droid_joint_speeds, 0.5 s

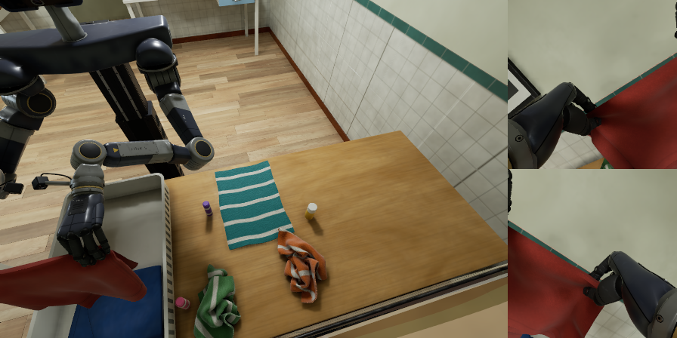R joints 43 59 -54 102 21 -63 34, 641 -204 1216, 60 6 -80, 80 1 60, 3, tips 16 32 125, 22 50 125, 8 49 126, -13 47 121, -27 49 109. L joints 9 65 -56 92 -2 -78 55, 641 1 1218, 60 -5 -80, -80 0 -60, 2, tips 16 -33 125, 22 -50 126, 7 -50 127, -13 -48 122, -28 -49 109. Torso joints 670. Base. Camera 875 321 1733, -57 15 -80, 27 96 -1

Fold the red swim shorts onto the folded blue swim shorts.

[-0.11, 0.02, 0.03, -0.40, -0.08, 0.32, -0.04, 1.00, 0.000, 0.000, 0.000, 0.000, 0.000, 0.000, 0.000, 0.000, 0.000, 0.000, 0.000, 0.000, 0.000, 0.000, 0.000, -0.11, 0.07, -0.01, -0.47, -0.04, 0.39, 0.08, 1.00, 0.000, 0.000, 0.000, 0.000, 0.000, 0.000, 0.000, 0.000, 0.000, 0.000, 0.000, 0.000, 0.000, 0.000, 0.000, 0.002, 0.000, 0.000, 0.000]
